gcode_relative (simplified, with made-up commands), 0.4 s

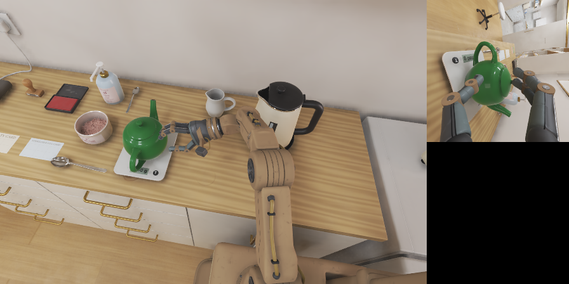R 359 -312 160, 91 25 -33, 37 -12 92, 44, tips 0 -30 122, 10 29 123, -10 29 123. Camera 185 39 722, 7 -55 -83, -99 -17 3

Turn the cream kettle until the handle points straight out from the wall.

G91 G1 X-79.7 Y-22.4 Z30.1 A5.0 B-0.6 C-15.2 S43.7
